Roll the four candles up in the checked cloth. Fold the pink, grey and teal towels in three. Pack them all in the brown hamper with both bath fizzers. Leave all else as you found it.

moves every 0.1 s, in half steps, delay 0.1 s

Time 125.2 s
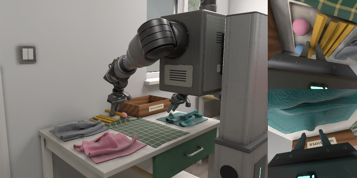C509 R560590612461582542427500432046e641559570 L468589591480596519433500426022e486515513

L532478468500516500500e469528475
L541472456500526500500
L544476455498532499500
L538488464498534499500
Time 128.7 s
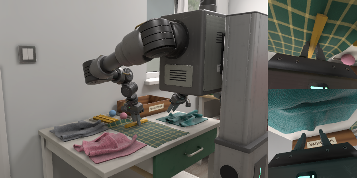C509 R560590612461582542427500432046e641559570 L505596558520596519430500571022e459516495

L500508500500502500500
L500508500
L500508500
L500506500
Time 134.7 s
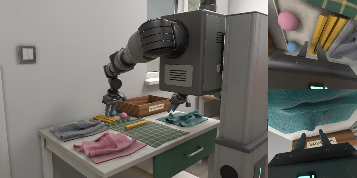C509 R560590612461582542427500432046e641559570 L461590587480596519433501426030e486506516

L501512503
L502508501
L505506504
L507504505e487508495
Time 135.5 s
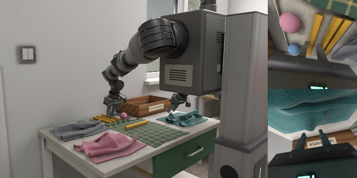C509 R560590612461582542427500432046e641559570 L462592588479596518433500426030e489507516

L495504496e488510493
L496500499e494502498
Le498500499
hold
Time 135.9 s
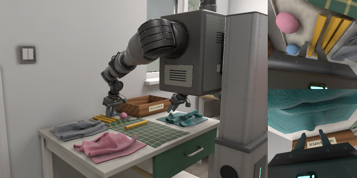C509 R560590612461582542427500432046e641559570 L461593588479596519433500426030e487509515

hold
L500502500e500502500
Le497506497
L500506500e495508496
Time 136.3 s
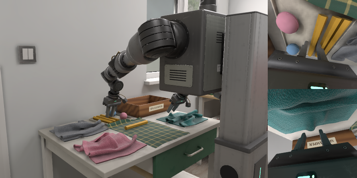C509 R560590612461582542427500432046e641559570 L461593588479596519433500426030e486509515

L500508500e495510496
L501510498e498512495
L501510498e498512495
L500510500e500510496
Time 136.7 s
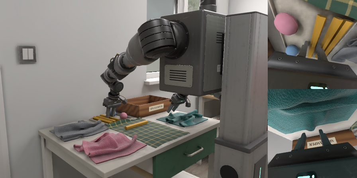C509 R560590612461582542427500432046e641559570 L461594587479596518433500426030e486511514

L500510500e498512495
L501510498498500499500e500512496
L501512498
L500510500
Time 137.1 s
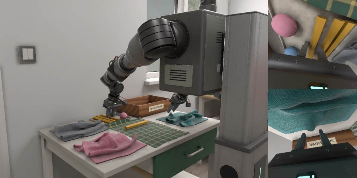C509 R560590612461582542427500432046e641559570 L462597587479596518433499426030e485513513

L500500500
hold
hold
hold
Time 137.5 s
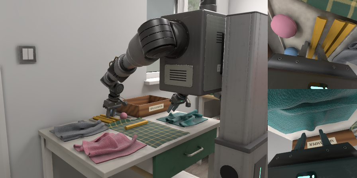C509 R560590612461582542427500432046e641559570 L462597587479596518433499426030e486514513

hold
hold
L500500500500500500470
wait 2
L498500499
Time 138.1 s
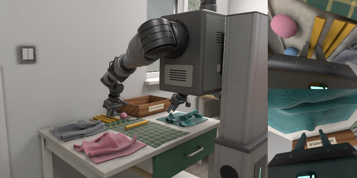C509 R560590612461582542427500432046e641559570 L462597587479596518433500426023e486514513

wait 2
L500498500
L500492500
L500482500e484504491
L498470499e477506488
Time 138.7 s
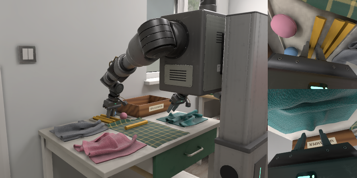C509 R560590612461582542427500432046e641559570 L462596587479596518433499426022e485513513

L501462498
L510454491501504498500
L521452480501512498500
L538456466501522498500
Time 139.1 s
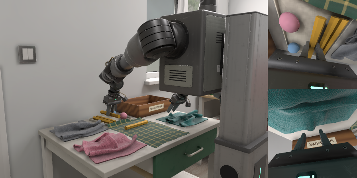C509 R560590612461582542427500432046e641559570 L462589587480596518432500426022e480514511

L550464456502532501500e462530465
L550478457500536500500e458506470
L545494462498536499500e459486479
L542502470496534499500e467484485
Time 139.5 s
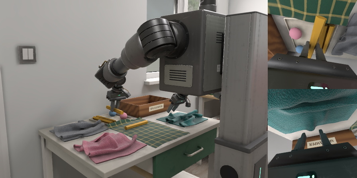C509 R560590612461582542427500432046e641559570 L471581580483596524419501441022e471519504

L541504473496536499500e473492482
L538502476499538497500e474494483
L535500477501538498500e473492482
L532500480500538500500e475482488
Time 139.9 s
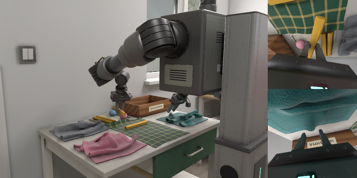C509 R560590612461582542427500432046e641559570 L479582574490596526407500463022e465517500

L533500483500540500500e475472492
L533500483498540499500e477470493
L531500482498540499500e480468496
L531500482500538500500e480462496
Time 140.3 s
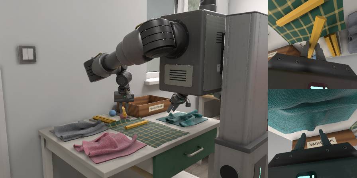C509 R560590612461582542427500432046e641559570 L486582570497596528400500491022e460512498

L531500482501540498500e482462497
L532500480501540498500e485476494
L532500480498538499500
L532500479500538500500
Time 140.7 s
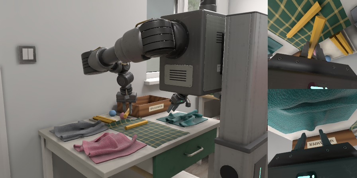C509 R560590612461582542427500432046e641559570 L492582567506596527402500519022e456506497

L532500479500538500500
L533500477500538500500
L536502474500536500500
L539508468500536500500
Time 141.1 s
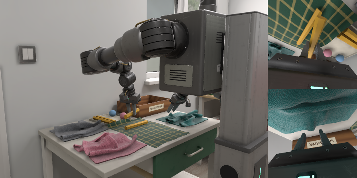C509 R560590612461582542427500432046e641559570 L499582562513596525411500545022e456505496

L543516463498536499500
L540528460498534499500
L535538462500530500500
L524540473500518500500
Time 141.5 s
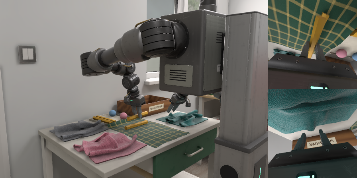C509 R560590612461582542427500432046e641559570 L507585555518596520425501566022e456508496

L512536487
L504530495
L501522498
hold
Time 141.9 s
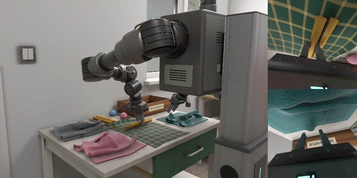C509 R560590612461582542427500432046e641559570 L510593551520596519430501572022e457513494

hold
hold
L500500500
L500502500
L500504500
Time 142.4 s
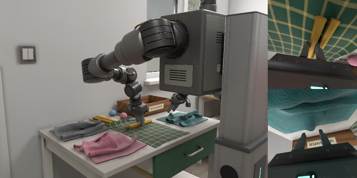C509 R560590612461582542427500432046e641559570 L510595551520596519430501572022e457514494

L500506500
L500506500
L500508500
L500508500502500501500e500498500
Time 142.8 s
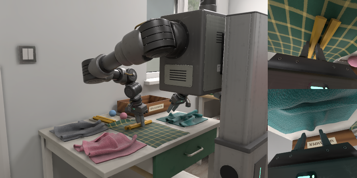C509 R560590612461582542427500432046e641559570 L510596551520596519430501572022e457515494

L500508500
L500508500
L500508500
L500504500
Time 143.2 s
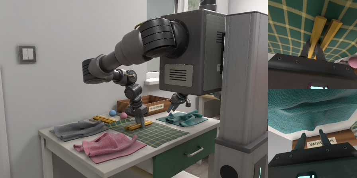C509 R560590612461582542427500432046e641559570 L510598551520596519430500572022e457515494

L500500500
hold
hold
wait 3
L500500500500500500510
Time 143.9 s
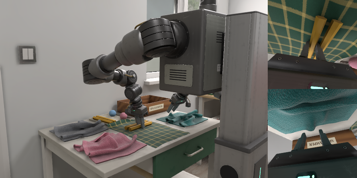C509 R560590612461582542427500432046e641559570 L510598551520596519430500572022e458515494

L500500500500500500505
hold
hold
hold
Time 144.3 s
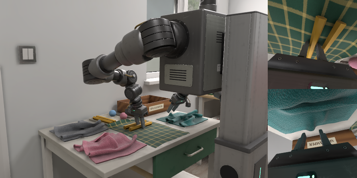C509 R560590612461582542427500432046e641559570 L510598551520596519430500572027e458515494

hold
hold
hold
L499490497
L499480497
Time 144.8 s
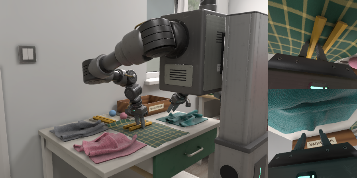C509 R560590612461582542427500432046e641559570 L510598551520596519430500572027e458515494

L496468499
L496464499
L496466500500498500500
L494472504500494500500
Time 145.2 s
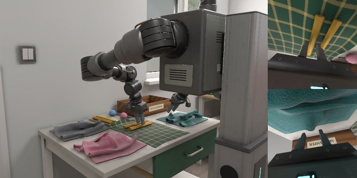C509 R560590612461582542427500432046e641559570 L510591551520596519430500572027e456512494

L486476514500484500500
L479478520500476500500
L472480527500470500500
L466482530500466500500
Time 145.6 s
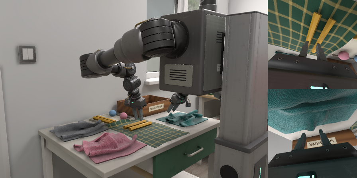C509 R560590612461582542427500432046e641559570 L507586554517596522422500562027e455509495

L463486533500462500500
L463488533500460500500
L466492530500462500500
L468496526500466500500
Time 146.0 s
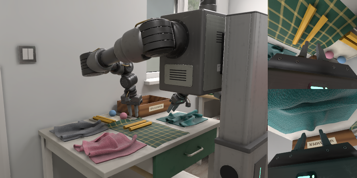C509 R560590612461582542427500432046e641559570 L499584561511596525408500539027e455507495

L468498521500468500500
L467500519500468500500
L465500516500466500500
L465500516500466500500
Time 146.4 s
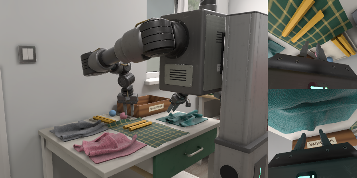C509 R560590612461582542427500432046e641559570 L492583565505596527401500516027e456507496

L464500515502466501500e501494503
L462500515502466501500
L461500512500466500500
L461500510500466500500
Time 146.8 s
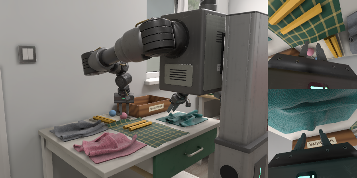C509 R560590612461582542427500432046e641559570 L484583568498596528400500491027e457506497

L461500510500466500500
L461500510500466500500
L461500510500468500500
L463500511500468500500
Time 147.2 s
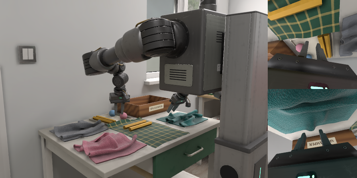C509 R560590612461582542427500432046e641559570 L476583571492596526405501468027e458506498

L463498511500470500500
L463498511499470502500
L465500512501472503500
L467500513502474501500
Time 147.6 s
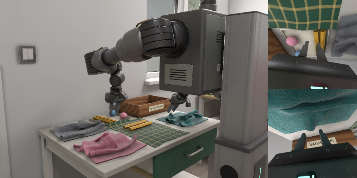C509 R560590612461582542427500432046e641559570 L469583573486596523415500448027e460506500

L469500513500476500500
L469500513500476500500
L472502515500478500500
L475506518500480500500
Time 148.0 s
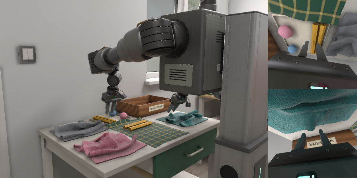C509 R560590612461582542427500432046e641559570 L462584576482596521425500434027e463505503

L477516519500484500500
L479526520499486502500
L485528516501490503500
L491522511502492501500
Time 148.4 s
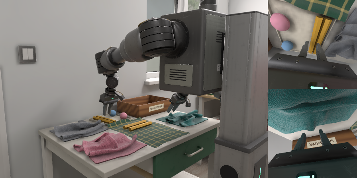C509 R560590612461582542427500432046e641559570 L458587580480596518433500426027e470505508

L493512506
hold
hold
hold
L500506500
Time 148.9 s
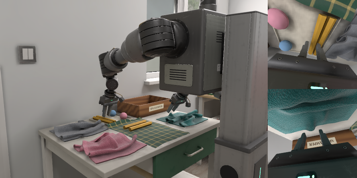C509 R560590612461582542427500432046e641559570 L457590581479596518435500424027e474507510

L500512500
L502512501497500501500
L501506503
L506502507
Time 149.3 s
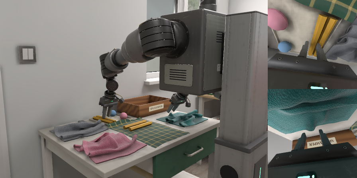C509 R560590612461582542427500432046e641559570 L457592581479596518435500424027e476507510

L508500507
L510502508
hold
L501504498
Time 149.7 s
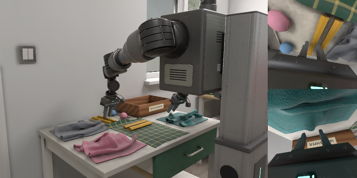C509 R560590612461582542427500432046e641559570 L458592582479596517435499424027e480507513

L496504494
L496504494
L496504499
hold
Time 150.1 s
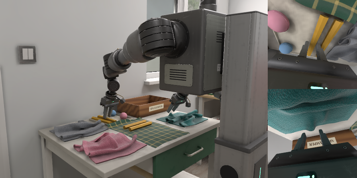C509 R560590612461582542427500432046e641559570 L458592582478596517435499424027e479508512

hold
hold
hold
hold
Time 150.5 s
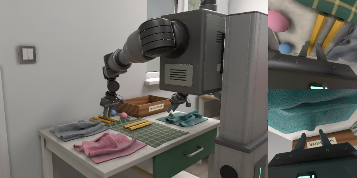C509 R560590612461582542427500432046e641559570 L458592582479596517435499424027e479508512

L501502498
L501506498
L500510500
L500510500
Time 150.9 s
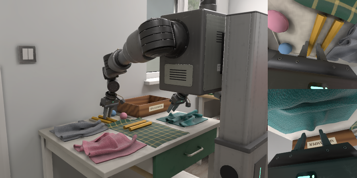C509 R560590612461582542427500432046e641559570 L458593582479596517435499424027e479508512

L500510500501500498500
L500510500
L500510500
L500510500
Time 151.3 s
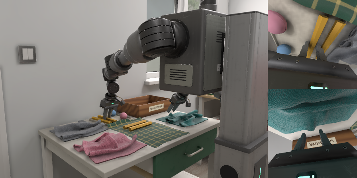C509 R560590612461582542427500432046e641559570 L458595582479596518435500424027e481509512

L500508500
L502508501
L500506500502500501500
L500500500500500500500
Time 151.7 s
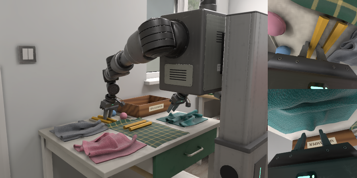C509 R560590612461582542427500432046e641559570 L458597582479596518435500424027e482510513

hold
hold
hold
hold
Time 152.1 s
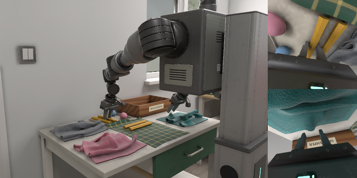C509 R560590612461582542427500432046e641559570 L458597582479596517435500424027e482510513

hold
hold
L500500500502500501473
hold
hold
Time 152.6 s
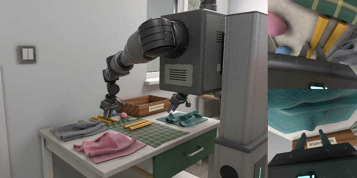C509 R560590612461582542427500432046e641559570 L458597582479596518435500424023e481510512

hold
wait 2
L498492499
L498482499
L498470499
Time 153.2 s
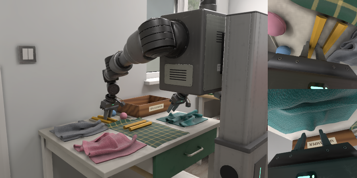C509 R560590612461582542427500432046e641559570 L458596582479596518435500424022e480510512

L501464498
L507458494500504500500
L514456486498510499500
L532456470498522499500
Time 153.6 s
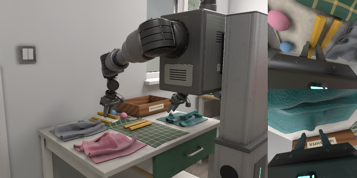C509 R560590612461582542427500432046e641559570 L458590581479596519434500424022e475507510

L548460455498534499500
L551476454500538500500e441494459
L548490461500536500500e458488470
L547500469498534499500e471484480
